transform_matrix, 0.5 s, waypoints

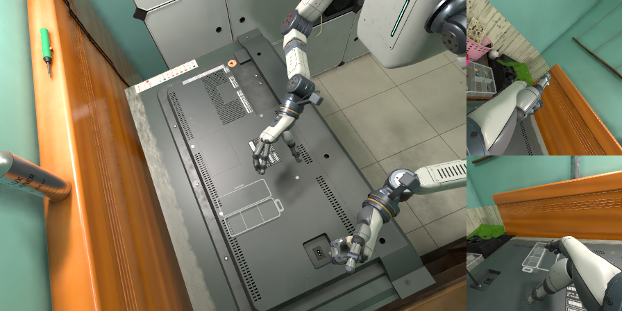R 484 190 178, 18 73 -66, 97 -3 23, 96, tips 15 -12 123, 21 106 124, 4 106 125, -13 107 122, -28 104 102. L 516 431 309, 96 -29 -3, -29 -96 3, 0, tips 65 -95 80, 22 -44 71, 5 -44 71, -12 -41 69, -29 -44 71. Camera 620 459 917, -3 -43 -90, -92 37 -15
right matrix: -0.148 0.973 0.178 0.484 0.682 -0.030 0.731 0.190 0.716 0.229 -0.659 0.178; gripper: 0.096; thumb: 0.015 -0.012 0.123; index: 0.021 0.106 0.124; middle: 0.004 0.106 0.125; ring: -0.013 0.107 0.122; little: -0.028 0.104 0.102
left matrix: 0.036 -0.293 0.955 0.516 0.015 -0.956 -0.294 0.431 0.999 0.025 -0.030 0.309; gripper: 0.000; thumb: 0.065 -0.095 0.080; index: 0.022 -0.044 0.071; middle: 0.005 -0.044 0.071; ring: -0.012 -0.041 0.069; little: -0.029 -0.044 0.071

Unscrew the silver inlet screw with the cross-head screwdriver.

right matrix: -0.148 0.973 0.178 0.484 0.682 -0.030 0.731 0.190 0.717 0.229 -0.659 0.178
left matrix: 0.037 -0.293 0.955 0.516 0.017 -0.956 -0.294 0.430 0.999 0.027 -0.030 0.307; thumb: 0.063 -0.097 0.079; index: 0.022 -0.045 0.068; middle: 0.005 -0.046 0.067; ring: -0.012 -0.042 0.067; little: -0.029 -0.044 0.070
